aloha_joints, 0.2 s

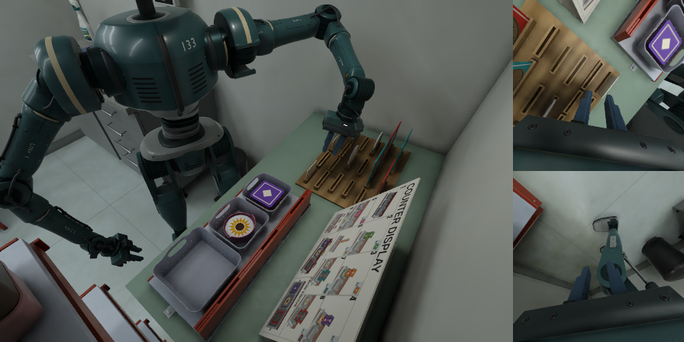R joints 17 51 -104 67 -28 12 -139, 114 -315 565, -7 41 -91, -100 2 8, 30. L joints 71 97 -90 115 -81 70 -24, 305 411 963, -3 -25 -97, -62 -75 21, 24. Torso joints 477. Base. Camera 765 -76 1509, -64 30 -71, 45 89 -3
[1.247, 1.687, -1.572, 2.010, -1.414, 1.215, -0.421, 0.22, 0.294, 0.888, -1.816, 1.165, -0.496, 0.202, -2.417, 0.27, 0.477, 0.000, 0.000, 0.000]

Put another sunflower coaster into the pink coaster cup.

[1.312, 1.717, -1.620, 1.946, -1.470, 1.269, -0.638, 0.22, 0.295, 0.889, -1.817, 1.167, -0.497, 0.201, -2.416, 0.27, 0.477, 0.000, 0.000, 0.000]
